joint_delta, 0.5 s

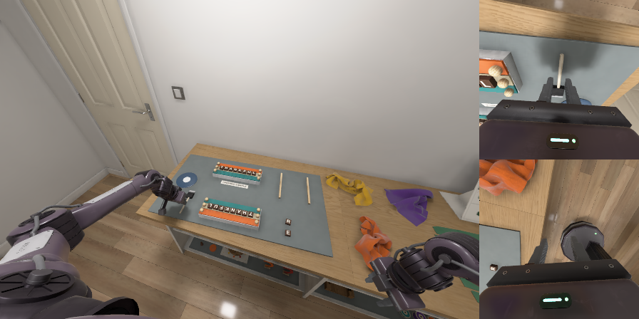R joints 71 73 -96 110 -69 -13 16, 380 -338 947, 0 -1 -100, -94 -33 0, 47. L joints 31 58 -46 67 -49 -19 80, 536 465 862, 32 2 -95, -6 100 0, 23. Torso joints 869. Base. Head 17 40. Camera 137 26 1589, 73 23 -65, 30 -96 0

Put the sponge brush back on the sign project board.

R500500500501500500501500 L617505526498222465582537 B500500500 E500500
